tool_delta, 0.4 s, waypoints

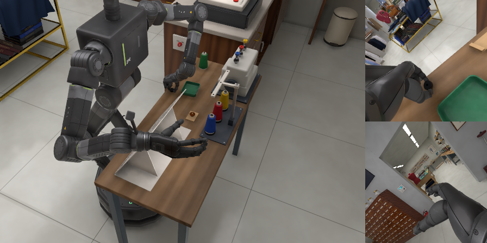R 51 753 697, 79 7 61, 61 -6 -79, 96, tips 15 -12 123, 21 106 124, 4 106 125, -13 107 122, -28 104 102. L -29 1223 1468, 0 100 0, 86 1 -52, 12, tips 15 -27 124, 15 -64 125, 6 -44 67, -10 -40 59, -21 -41 54. Base. Camera 1240, 2 71 70, 100 -3 0

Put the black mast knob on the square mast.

R500499500 L489517440503499517488t501488497i501511497m500500496r499498497l500499498 B500500500
